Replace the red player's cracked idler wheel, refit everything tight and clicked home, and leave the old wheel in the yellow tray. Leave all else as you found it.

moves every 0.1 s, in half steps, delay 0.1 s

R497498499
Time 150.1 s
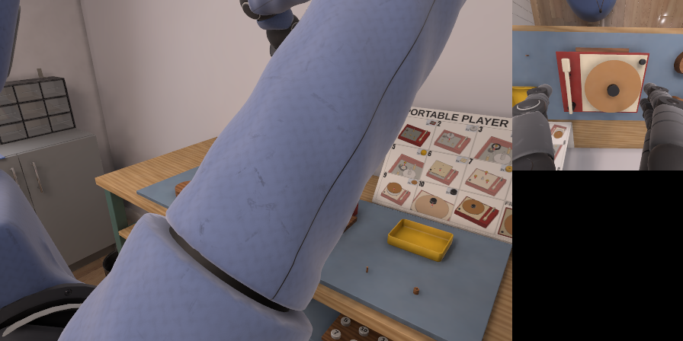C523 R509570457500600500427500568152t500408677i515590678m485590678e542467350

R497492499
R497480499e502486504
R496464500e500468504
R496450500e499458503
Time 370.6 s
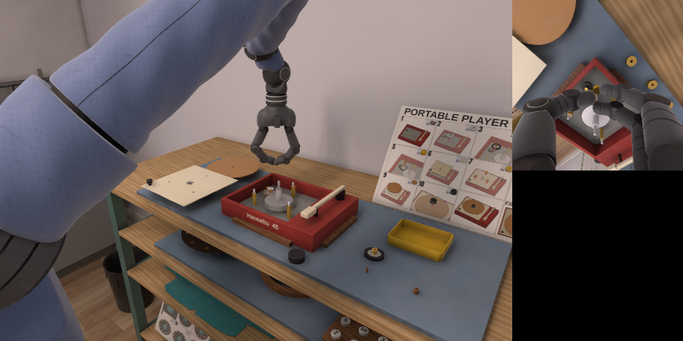C523 R507597502499600500600501493000t500485660i515512662m485503658e514467398

R521546587501580498500
R515572563501558498500i500490494
R507584536501534498500
R502576516502516497500
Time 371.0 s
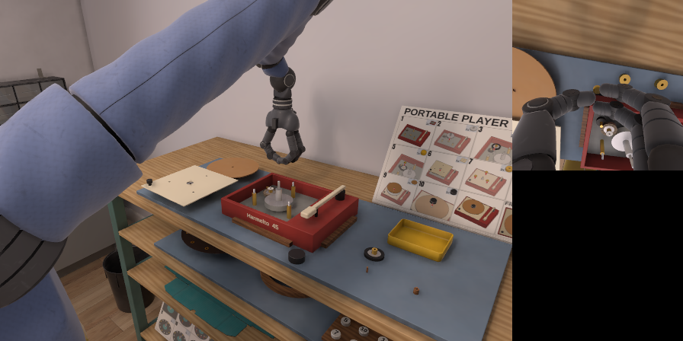C523 R512607520499600499580501440000t500485660i515512662m485503658e513484414

R498554503
R497526498e512530508
R497508498
hold
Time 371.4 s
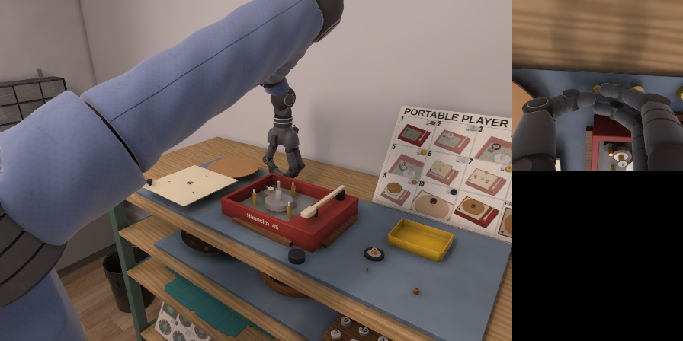C523 R512619522500600500576500434000t500485660i515512662m485503658e516493417

hold
hold
R497500501
R497504501
R497508501
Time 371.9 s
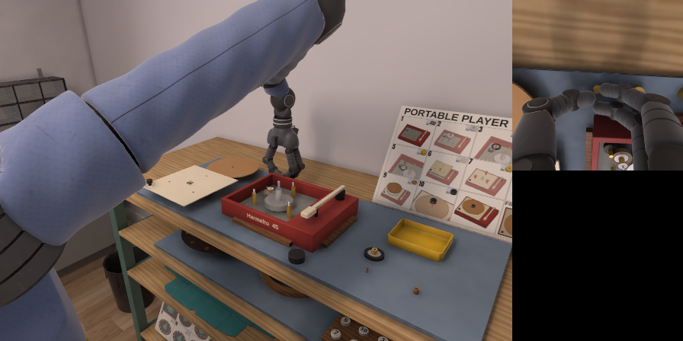C523 R512620522500600500576500435000t500485660i515512662m485503658e516493417

R498508499
R497506498
R497496501
R497496501
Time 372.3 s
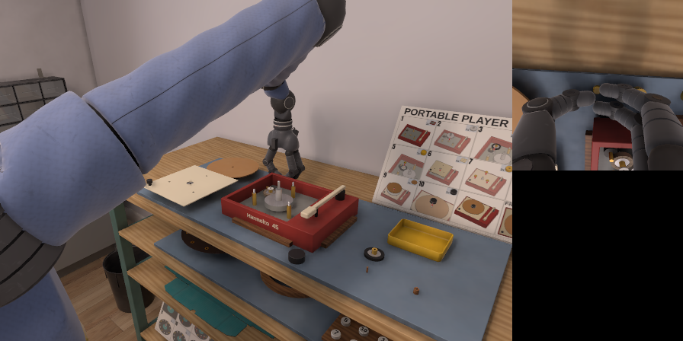C523 R512621522500600500576500435000t500485660i515512662m485503658e516494418

hold
R497498498
hold
hold
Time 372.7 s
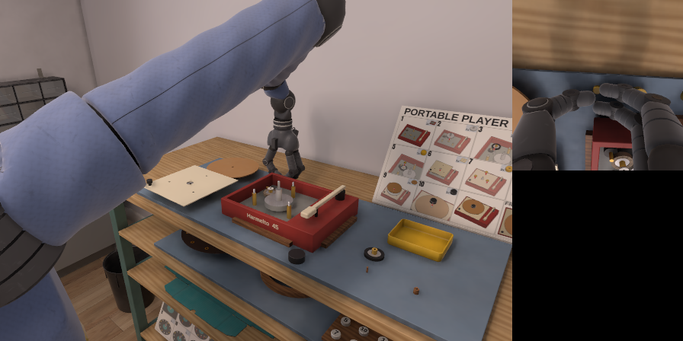C523 R512621522500600500576500435000t500485660i515512662m485503658e516494418

Rt500505498i500491496
Rt500502499i500496498
Rt500499500i500501500
Rt500498500i500502500m500502500
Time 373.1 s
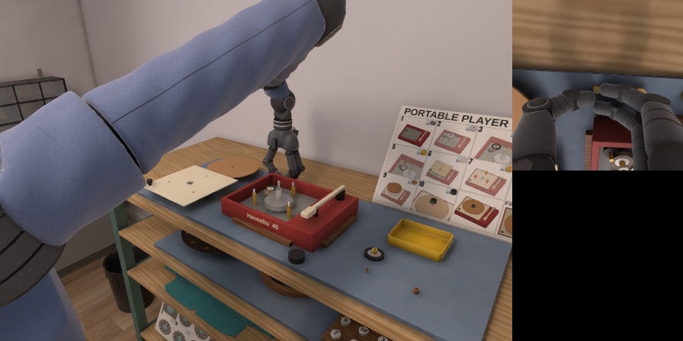C523 R512621522500600500576500435000t500485660i515512662m485503658e516494418

Rt500496500i500504500m500504500
Rt500493499i500507499m500512500
Rt500495499i500507499m500514502
Ri500505499
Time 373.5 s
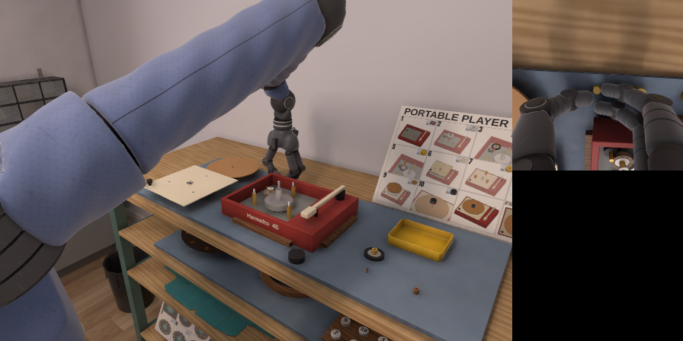C523 R512621522500600500576500435008t500481660i515515662m485507658e516494418

Rt500500499i500502499
hold
Rm500502500
R497488501
